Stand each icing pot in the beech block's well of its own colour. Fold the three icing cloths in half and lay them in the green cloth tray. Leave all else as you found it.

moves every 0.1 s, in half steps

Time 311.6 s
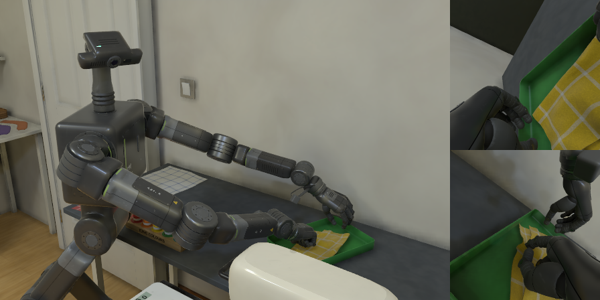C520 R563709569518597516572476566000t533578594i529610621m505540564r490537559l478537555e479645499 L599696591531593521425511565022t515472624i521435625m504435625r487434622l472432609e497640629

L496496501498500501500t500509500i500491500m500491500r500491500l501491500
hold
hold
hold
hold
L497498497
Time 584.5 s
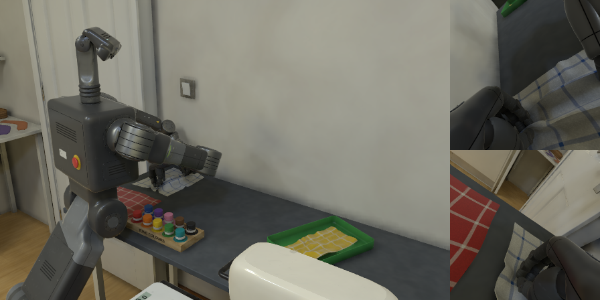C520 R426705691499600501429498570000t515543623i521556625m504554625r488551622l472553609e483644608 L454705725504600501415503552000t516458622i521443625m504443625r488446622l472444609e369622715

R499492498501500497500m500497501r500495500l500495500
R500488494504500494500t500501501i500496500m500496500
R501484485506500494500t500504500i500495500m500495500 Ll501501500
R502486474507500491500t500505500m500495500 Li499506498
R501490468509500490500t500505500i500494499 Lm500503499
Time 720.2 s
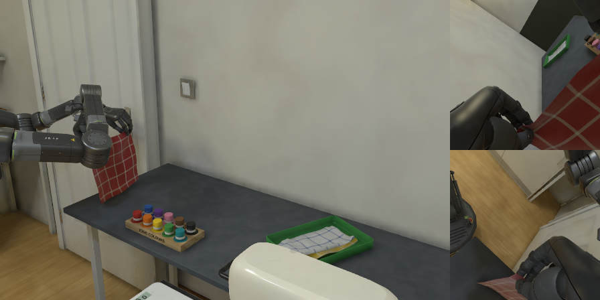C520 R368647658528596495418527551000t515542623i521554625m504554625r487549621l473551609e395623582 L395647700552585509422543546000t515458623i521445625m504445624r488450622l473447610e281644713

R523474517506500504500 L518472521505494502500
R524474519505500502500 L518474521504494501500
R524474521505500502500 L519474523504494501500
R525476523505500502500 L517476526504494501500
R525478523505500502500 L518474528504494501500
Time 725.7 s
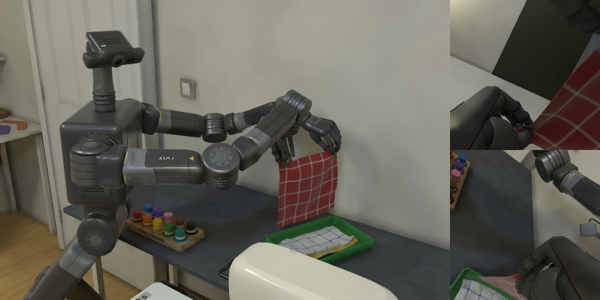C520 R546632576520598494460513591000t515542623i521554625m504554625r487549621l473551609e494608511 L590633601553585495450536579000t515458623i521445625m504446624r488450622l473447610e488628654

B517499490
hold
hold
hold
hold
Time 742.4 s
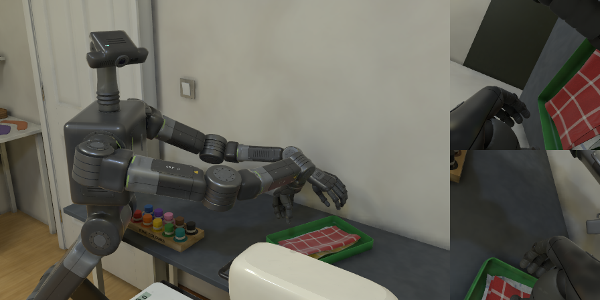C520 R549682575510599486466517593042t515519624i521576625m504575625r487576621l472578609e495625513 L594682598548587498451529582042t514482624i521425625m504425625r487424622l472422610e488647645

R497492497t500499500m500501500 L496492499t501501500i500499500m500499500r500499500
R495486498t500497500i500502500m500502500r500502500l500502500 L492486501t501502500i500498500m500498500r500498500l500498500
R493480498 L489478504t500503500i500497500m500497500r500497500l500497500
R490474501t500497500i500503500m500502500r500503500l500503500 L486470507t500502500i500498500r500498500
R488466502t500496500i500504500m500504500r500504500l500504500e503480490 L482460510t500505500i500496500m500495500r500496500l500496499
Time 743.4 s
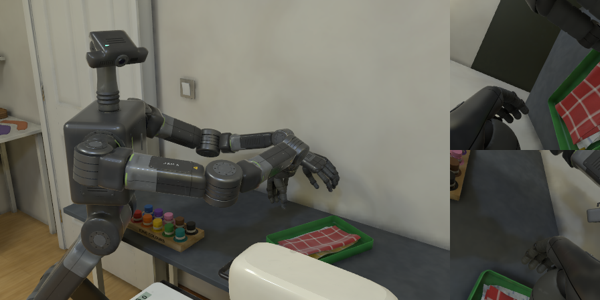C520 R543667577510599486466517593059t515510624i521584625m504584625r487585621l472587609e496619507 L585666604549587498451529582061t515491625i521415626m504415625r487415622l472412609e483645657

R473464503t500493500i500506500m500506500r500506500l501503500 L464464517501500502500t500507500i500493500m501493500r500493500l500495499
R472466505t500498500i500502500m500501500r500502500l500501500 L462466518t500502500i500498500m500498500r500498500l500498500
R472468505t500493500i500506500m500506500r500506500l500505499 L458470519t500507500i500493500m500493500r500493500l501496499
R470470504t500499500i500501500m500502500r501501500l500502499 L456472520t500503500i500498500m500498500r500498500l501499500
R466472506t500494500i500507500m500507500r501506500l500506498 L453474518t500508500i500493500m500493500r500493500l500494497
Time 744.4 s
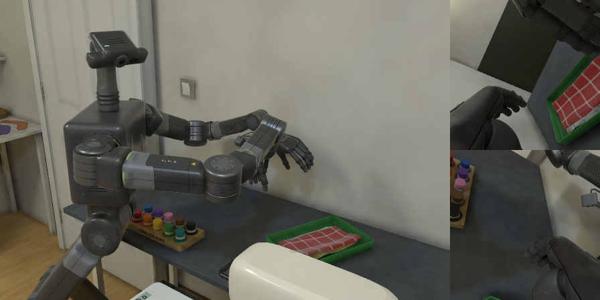C520 R526653582510598486466517593086t515496624i521597625m504597625r488598622l472597606e497613500 L562652615548588498451529582091t514507625i521400626m504400626r487400622l472401605e469642678

R464478506t500493500i500507500m500507500r500507500l500506497 L453480518t501505499i500495499m500494500r500494500l500495497
R466480506t500498500i500502500m500502500r500502500l500502499 L459480516m500497499l500497498
R472482505t500494499i500506499m500507500r500506500l500506497 L467484514t500504499i500496499m500496500r500496500l500497498
R478486504t500498500i500502500m500503500r500502500l500502499 L472486510t500502500i500498500m500499500r500499500
R484490502t500496499i500505499m500505500r500505500l500503498 L481490507t500502499i500498499m500498500r500498500l499496498
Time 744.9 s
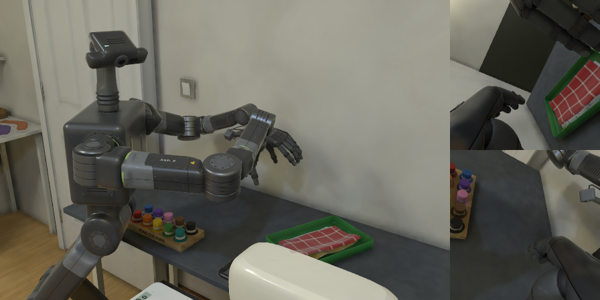C520 R519649583510599486466517593096t515490624i521604625m504603625r487604622l472603603e497611499 L553649619548588498451529582096t515511623i521395624m504395625r487394622l473400604e462638685

R489492500m500503500 L488492502l499496498
L494496500
R497496499 L496496499
hold
hold
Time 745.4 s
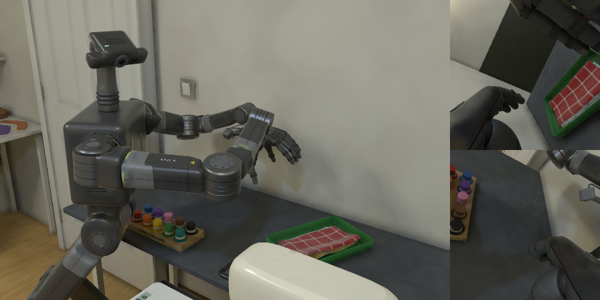C520 R518648583510599486466517593096t515488623i521606624m504606625r487607622l473601604e497611499 L552648620548588498451529582096t515512623i521394624m504394625r487393622l472396602e461638686

hold
hold
hold
hold
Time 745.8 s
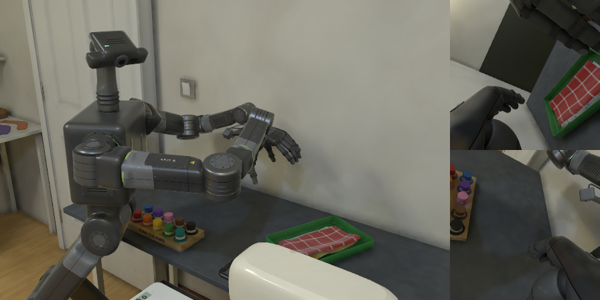C520 R518648583510599486466517593096t515488623i521606624m504606625r487607622l473601604e497611499 L552648620548588498451529582096t515512623i521394624m504394625r487393622l472396602e461638686

hold
hold
hold
hold
hold
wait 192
done
